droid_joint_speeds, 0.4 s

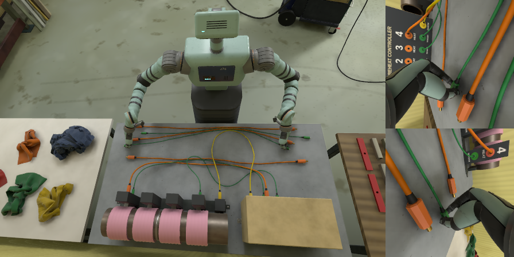R joints -12 46 15 108 45 -66 5, 380 -549 871, 7 -49 -87, 99 14 0, 2, tips 12 29 104, 14 51 105, 6 37 55. L joints -14 44 2 125 40 -68 6, 371 403 866, 22 45 -86, -90 44 0, 2, tips 12 -30 105, 13 -51 106, 6 -37 55. Torso joints 294. Base. Camera 850 2 2059, -44 -11 -89, -6 99 -9

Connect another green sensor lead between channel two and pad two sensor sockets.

[-0.04, 0.38, 0.06, 0.18, 0.54, -0.11, -0.21, 1.00, -0.001, -0.014, 0.005, -0.003, 0.015, 0.005, 0.000, 0.000, 0.000, 0.14, 0.40, 0.02, 0.04, 0.57, -0.16, -0.13, 1.00, -0.001, 0.011, 0.005, -0.001, -0.015, 0.005, 0.000, -0.002, 0.001, 0.000, 0.000, 0.000, 0.000]
